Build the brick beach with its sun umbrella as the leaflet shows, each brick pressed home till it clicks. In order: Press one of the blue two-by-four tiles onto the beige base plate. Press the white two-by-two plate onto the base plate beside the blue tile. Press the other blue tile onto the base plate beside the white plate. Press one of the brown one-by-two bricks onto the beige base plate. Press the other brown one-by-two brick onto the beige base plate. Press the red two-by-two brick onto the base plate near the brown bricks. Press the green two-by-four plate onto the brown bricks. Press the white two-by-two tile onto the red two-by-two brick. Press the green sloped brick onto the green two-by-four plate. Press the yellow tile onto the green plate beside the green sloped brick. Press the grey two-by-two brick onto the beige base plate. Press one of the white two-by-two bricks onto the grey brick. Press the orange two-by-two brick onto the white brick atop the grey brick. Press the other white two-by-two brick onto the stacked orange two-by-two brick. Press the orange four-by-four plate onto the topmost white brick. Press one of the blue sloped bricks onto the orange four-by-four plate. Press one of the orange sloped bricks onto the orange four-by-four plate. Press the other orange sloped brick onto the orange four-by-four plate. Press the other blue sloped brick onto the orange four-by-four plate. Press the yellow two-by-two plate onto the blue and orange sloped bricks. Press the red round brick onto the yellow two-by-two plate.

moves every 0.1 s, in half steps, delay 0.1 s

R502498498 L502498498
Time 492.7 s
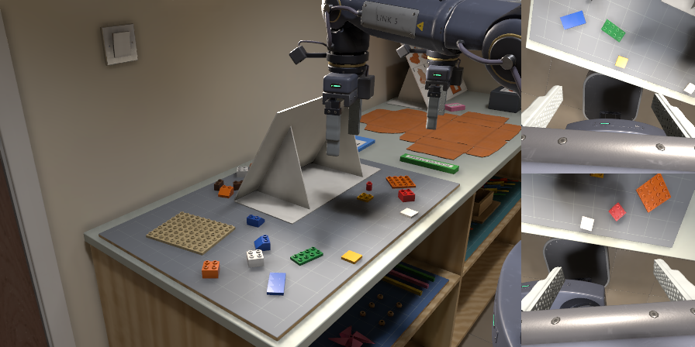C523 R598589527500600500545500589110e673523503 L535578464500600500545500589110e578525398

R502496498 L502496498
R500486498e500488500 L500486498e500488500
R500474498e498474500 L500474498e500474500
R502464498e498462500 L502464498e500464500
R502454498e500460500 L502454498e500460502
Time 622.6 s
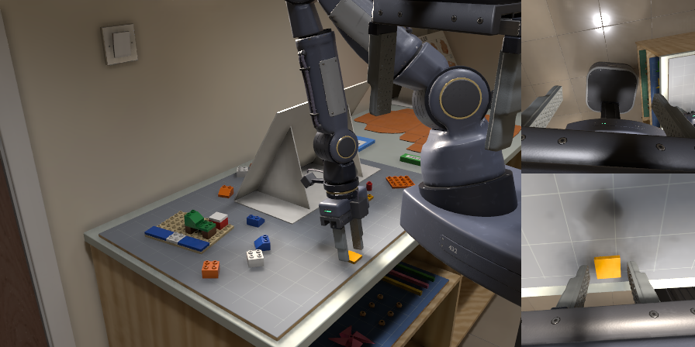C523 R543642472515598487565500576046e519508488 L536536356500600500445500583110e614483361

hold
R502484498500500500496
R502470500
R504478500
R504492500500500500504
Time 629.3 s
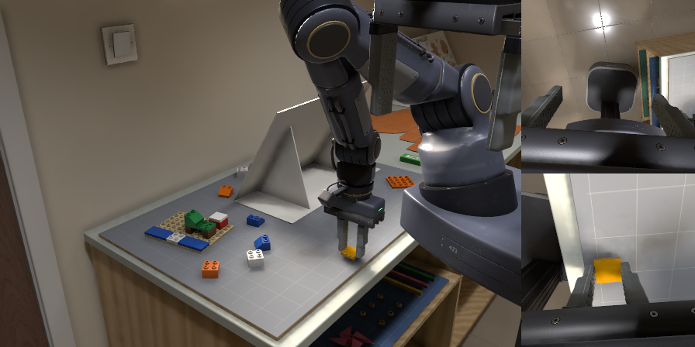C523 R542639472500600500425500566031e520520430 L536536355500600500445500583110e614483361

R461454516500524500500e548388611
R451470517500528500500e536424608
R443478519500528500500e526456570
R433484522500534500500e511494491
R412490529502546500500e488532433
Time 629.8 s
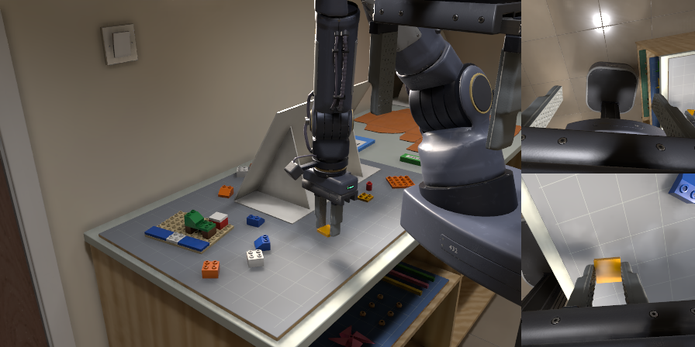C523 R529629476499600500443500582031e530496455 L536536356500600500445500583110e614483361

R396496534502556500500e468554424
R386498537500562500500
R390498538498562502500
R390498538500560502500
R388498538500560502500
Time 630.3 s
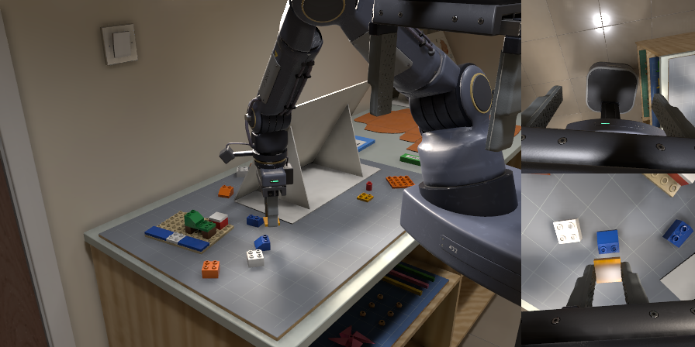C523 R502628485500600500487500599031e522509440 L536536356500600500445500583110e614483361

R390498538500560502500
R394500536500558502500e455574507
R404502530500552502500e459570514
R429506522500538502500
R457510514500524502500
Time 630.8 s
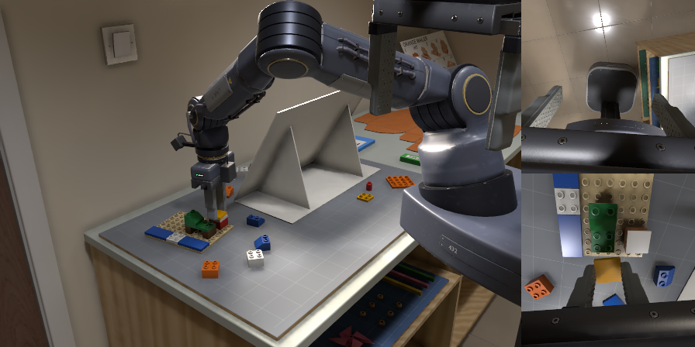C523 R473629495501600501540499592031e510528440 L536536356500600500445500583110e614483361

R482510507500512502500
R496504502
R500500500500502502500
hold
hold
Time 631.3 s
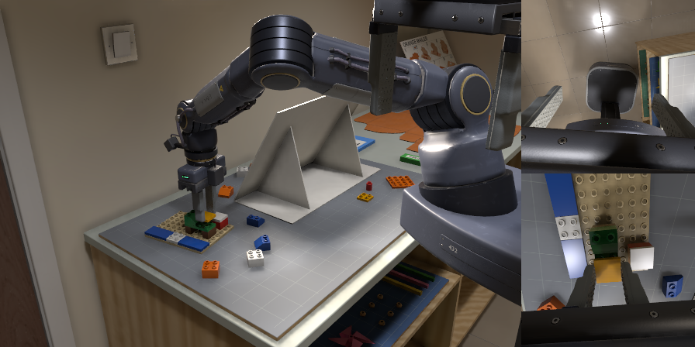C523 R466631497500600501551500586031e507533442 L536536356500600500445500583110e614483361

R502498500500500502500
R502498498502500504500
R500498498
R500500498502500504500
hold
hold
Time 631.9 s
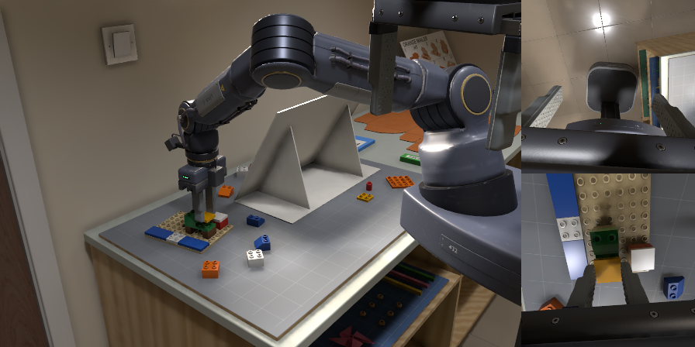C523 R466631497497600502551500586031e508533442 L536536356500600500445500583110e614483361

hold
R504504500
R504510500500498500500
R502512498
R500510498
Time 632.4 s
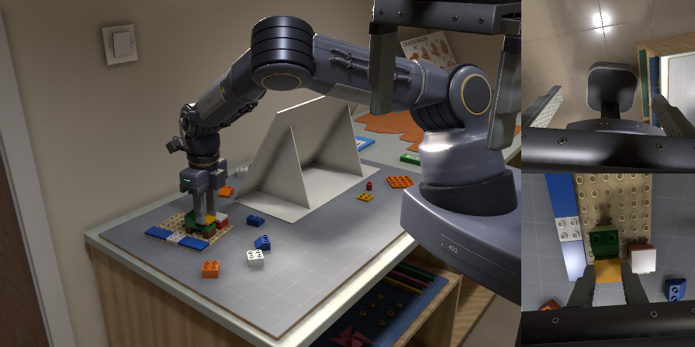C523 R466633497497600502551500586031e508533442 L536536356500600500445500583110e614483361

R500506500
R500502502
R500502504
R502504504
R502504502
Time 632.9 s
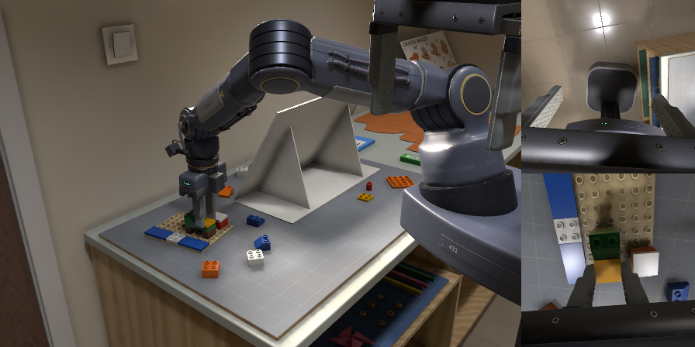C523 R466635497497600501551500586031e507535442 L536536356500600500445500583110e614483361

R502508502
R502514500
R502518500
hold
R502516502
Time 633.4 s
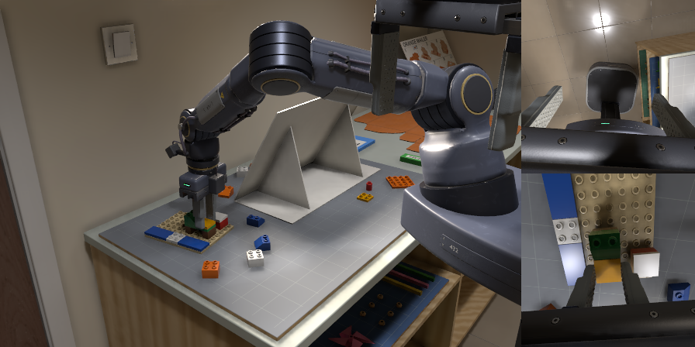C523 R466635497497600502551500586031e507536442 L536536355500600500445500583110e614483361

hold
hold
R502518502
R502522502
hold
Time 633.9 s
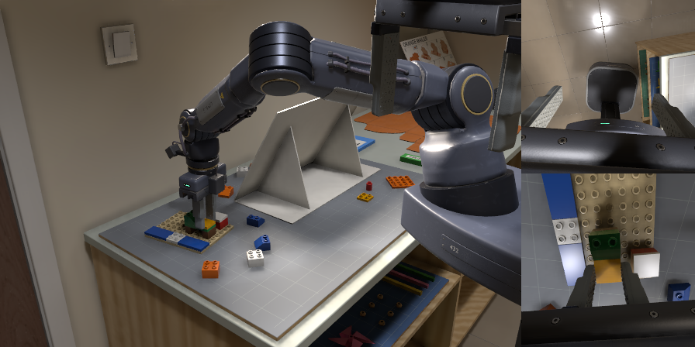C523 R466635497497600502551500586031e507536442 L536536355500600500445500583110e614483361

hold
hold
R502510500500500500510
R502500500500500500507
R502498502
hold
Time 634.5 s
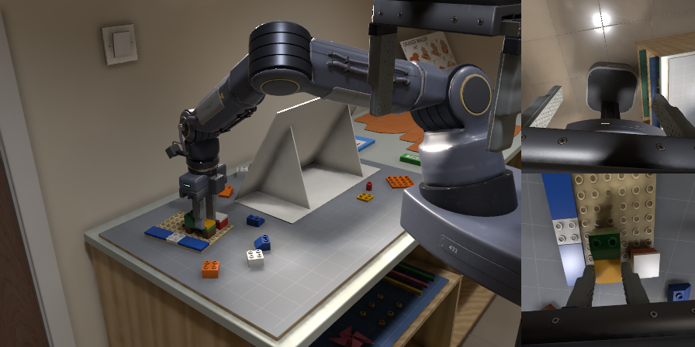C523 R466636497497600502551500586032e507536442 L536536356500600500445500583110e614483361

R504496500
R502494498
R502484498
R502468500500500500508
R502446500
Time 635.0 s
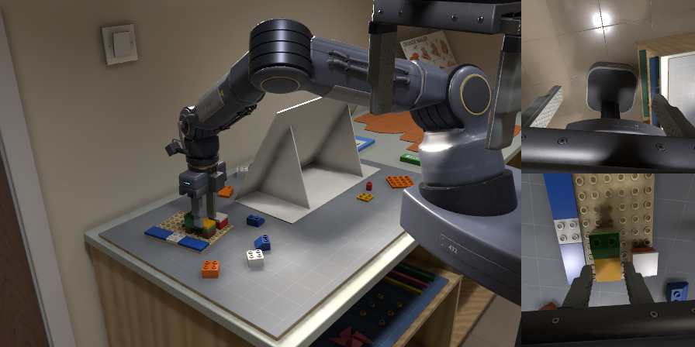C523 R466633497497600502550500586038e507535442 L536536356500600500445500583110e614483361

R502426500
R502412498
R504414500
R504428500
R502448500
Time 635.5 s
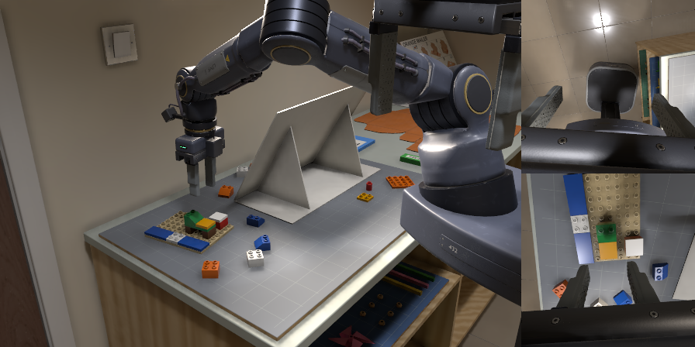C523 R466613497497600502551500586046e512524440 L536536356500600500445500583110e614483361

R502474500
R502492500
R502498500
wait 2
R500500496500500502500
R497504490496498504500
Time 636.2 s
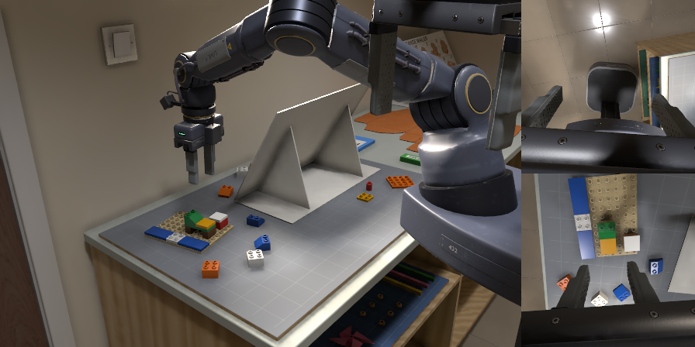C523 R466608497497600502551500586046e514520440 L536536356500600500445500583110e614483361

R489510477489496509500
R480514467485494513500
R472514458481492519500e499494510
R465512450479492525500
R457508447478494531500
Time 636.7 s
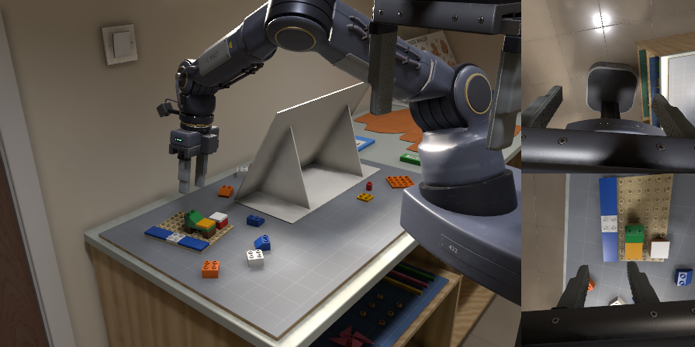C523 R461611490487599491546514588046e514519442 L536536356500600500445500583110e614483361

R447500453482500537500
R438490470491506544500
R438480498503516544500e513476511
R446474529514524539500e516476509
R461472550522532533500e516478505
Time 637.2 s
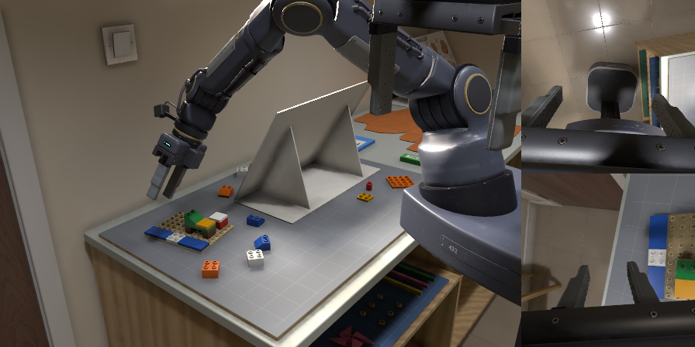C523 R444610482450585484539538584046e517513446 L536536356500600500445500583110e614483361

R480474565527538526500e516478501
R502476574527542518500e516478501
R522482575525546509500e516480505
R538490572524548501500e511482511
R544502567518546495500e505486522
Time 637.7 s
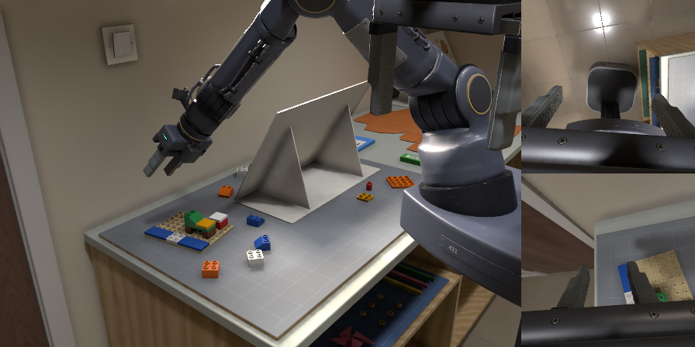C523 R442605500438574527564528572046e521507448 L536536356500600500445500583110e614483361

R543516557511546491500e496492538
R535524544503546488500e489496555
R532524532495546486500e488498565
R531520522489544485500e490498566
R531514510487538485500e494500562
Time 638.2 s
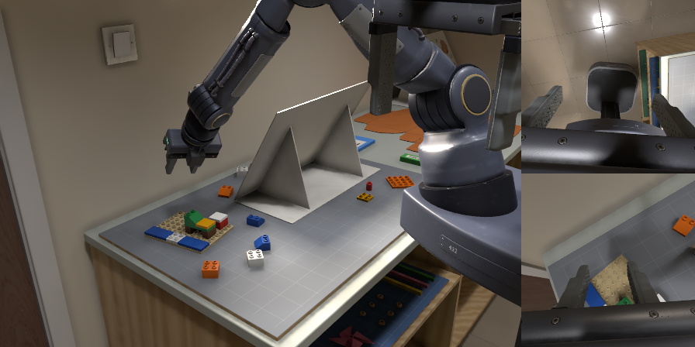C523 R452610513464578551591516539046e520505459 L536536356500600500445500583110e614483361

R532508502485534485500e499498558
R530502494485530485500e501500552
R529498490485524485500e501500544
R525494487485520487500e502500536
R521492487487516489500e502500530
